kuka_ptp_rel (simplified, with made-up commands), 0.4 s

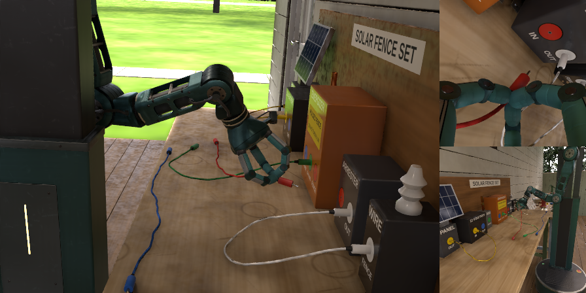R joints 101 7 106 25 -88 61, 8 -467 93, -32 -62 -72, -90 -2 42, 1, tips 0 -11 137, 4 2 133, -10 6 137. Torso joints 759. Base. Camera -918 -349 469, 95 1 -32, 3 -100 5

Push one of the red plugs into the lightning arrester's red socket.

PTP_REL {A1 10.27, A2 7.83, A3 -11.61, A4 10.86, A5 -10.49, A6 -20.14}
GRIP(0.0)
SET_thumb({thumb_x 0.0, thumb_y 1.1, thumb_z 0.2})
SET_index({index_x -0.3, index_y -1.2, index_z 0.0})
SET_middle({middle_x 1.0, middle_y 0.0, middle_z 0.1})
